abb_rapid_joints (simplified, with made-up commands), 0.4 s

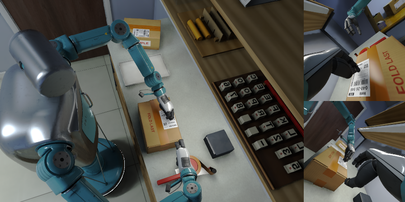R joints 55 53 -51 78 131 -66 -78, 505 -223 208, 8 49 -87, 15 85 50, 52, tips 15 13 124, 21 80 126, 4 81 126. L joints 96 23 -125 87 39 3 54, 521 -18 140, 14 -32 -94, -39 85 -35, 0, tips 13 -51 120, 20 -43 122, 10 -55 127. Torso joints 367. Base. Camera 292 -455 1161, 14 47 -87, 98 -22 4
T_ROB_R: MoveAbsJ [55.4,52.8,-51.1,77.8,131.2,-66.1,-78.1], v10, fine, tool0;
T_ROB_R: g_MoveTo 52.0;
T_ROB_R: Set_thumb [15.1,13.5,124.2];
T_ROB_R: Set_index [20.8,80.3,125.7];
T_ROB_R: Set_middle [4.4,80.5,125.5];
T_ROB_L: MoveAbsJ [96.5,22.5,-124.7,87.5,38.8,2.7,54.0], v10, fine, tool0;
T_ROB_L: g_MoveTo 0.0;
T_ROB_L: Set_thumb [12.5,-50.8,119.6];
T_ROB_L: Set_index [20.5,-43.2,122.0];
T_ROB_L: Set_middle [9.9,-54.5,127.2];
Set_torso [367.2];
Set_base [0.0,0.0,0.0];

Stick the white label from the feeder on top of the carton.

T_ROB_R: MoveAbsJ [55.4,52.6,-51.2,77.6,131.2,-66.2,-78.1], v10, fine, tool0;
T_ROB_R: g_MoveTo 51.9;
T_ROB_R: Set_thumb [15.2,13.5,124.2];
T_ROB_R: Set_index [20.8,80.5,125.7];
T_ROB_R: Set_middle [4.4,80.6,125.5];
T_ROB_L: MoveAbsJ [92.1,17.4,-122.0,82.5,38.6,0.7,53.6], v100, fine, tool0;
T_ROB_L: Set_thumb [18.7,-74.9,106.1];
T_ROB_L: Set_index [19.8,-31.3,115.0];
T_ROB_L: Set_middle [4.3,-38.4,118.7];
Set_base [-0.1,0.0,0.0];
